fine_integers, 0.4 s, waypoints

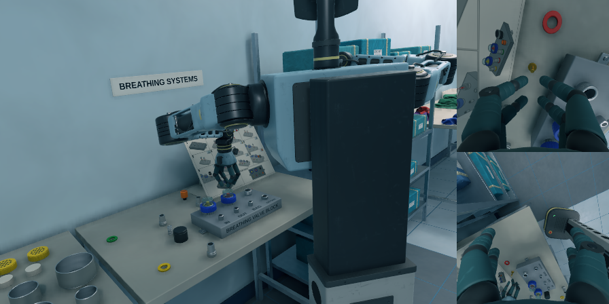R 434 -242 295, 0 0 -100, -99 -13 0, 112, tips 19 -66 131, 19 66 131, -19 66 131, -19 -66 131. L 511 220 74, -1 0 -100, -67 -74 0, 16, tips 19 18 131, 19 -15 130, -19 -16 131, -19 16 130. Base. Camera -715 357 525, 96 -12 -25, -15 -99 -9
43350,-24194,29489,-23593,20742,-5,11170,1857,-6587,13115,1857,6572,13120,-1857,6572,13121,-1857,-6570,13121,51090,22030,7365,-29298,11321,112,1635,1881,1752,13084,1857,-1503,13043,-1857,-1611,13056,-1857,1563,13036,0,0,0

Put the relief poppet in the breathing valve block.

43378,-24198,29469,-23599,20744,-8,11170,1857,-6583,13116,1857,6567,13122,-1857,6567,13123,-1857,-6567,13122,51313,21977,6514,-29283,11345,99,2108,1880,1803,13107,1857,-1829,13127,-1857,-1834,13148,-1857,1870,13135,-6,-8,-2
